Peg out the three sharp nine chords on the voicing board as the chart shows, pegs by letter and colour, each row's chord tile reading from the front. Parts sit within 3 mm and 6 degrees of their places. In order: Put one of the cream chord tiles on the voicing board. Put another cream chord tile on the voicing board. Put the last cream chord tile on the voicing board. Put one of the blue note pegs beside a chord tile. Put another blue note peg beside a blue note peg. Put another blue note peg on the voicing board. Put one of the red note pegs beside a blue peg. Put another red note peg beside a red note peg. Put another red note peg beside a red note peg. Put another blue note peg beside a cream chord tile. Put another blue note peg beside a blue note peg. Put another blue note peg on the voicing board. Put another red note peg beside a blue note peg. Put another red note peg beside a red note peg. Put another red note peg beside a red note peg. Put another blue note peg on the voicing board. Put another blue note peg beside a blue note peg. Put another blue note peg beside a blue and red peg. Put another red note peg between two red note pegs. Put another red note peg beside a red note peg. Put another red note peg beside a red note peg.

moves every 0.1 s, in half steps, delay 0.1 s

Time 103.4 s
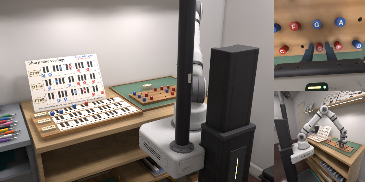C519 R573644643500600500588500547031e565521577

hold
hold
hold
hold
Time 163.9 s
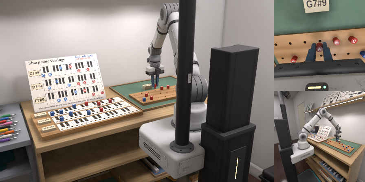C519 R525636650500600500588500547017e541522577

R438478432
R431488426498498501500
R430494422
R430498422
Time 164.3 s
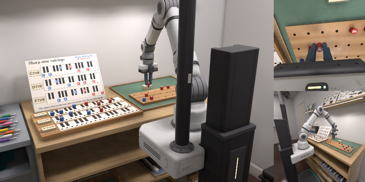C519 R512630637500600500588500548017e536515567

R430500422500498500500
R430500422
R430498422
R431498424
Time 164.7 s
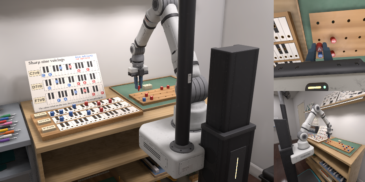C519 R495630618500600501587499549017e529510556

R431500424498498501500
R429500425
R429500425
R430500422500498500500
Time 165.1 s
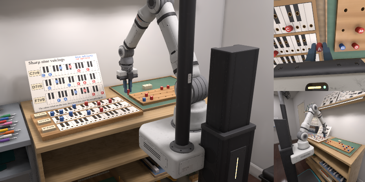C519 R480630601500600500587500550017e523508548

R430502422
R433510425
R440518431499498503500
R453528448
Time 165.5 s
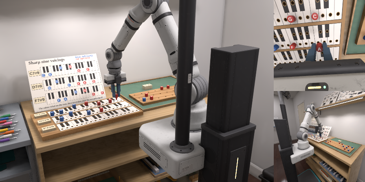C519 R465631584501600500586499550017e516508542

R468534466
R484532484
R494524496500500500500
hold
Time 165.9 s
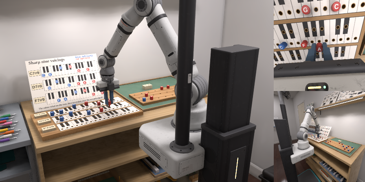C519 R459638578500600500586500551017e511511542

R500502500
hold
hold
R503504501
R503506501
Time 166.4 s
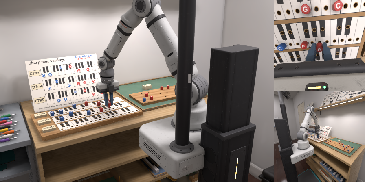C519 R459639577500600500586500551017e510511542

R500508500
R500510500
R500512500
R500514500
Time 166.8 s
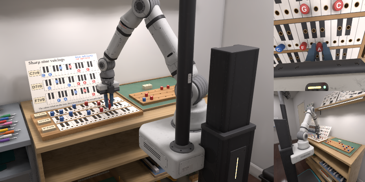C519 R459641578500600500586500551017e509512543

R500514500
R500512500
hold
hold
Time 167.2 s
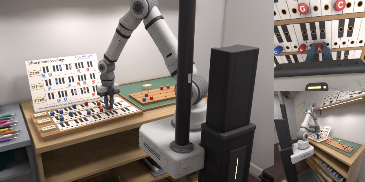C519 R459644578500600500586500551017e508514544

hold
R500500500500500500510
hold
hold
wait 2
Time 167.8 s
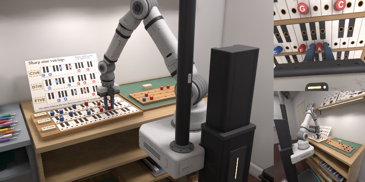C519 R459644578500600500586500551027e508514544

hold
R500496500
R500490500
R500482500
R500474500
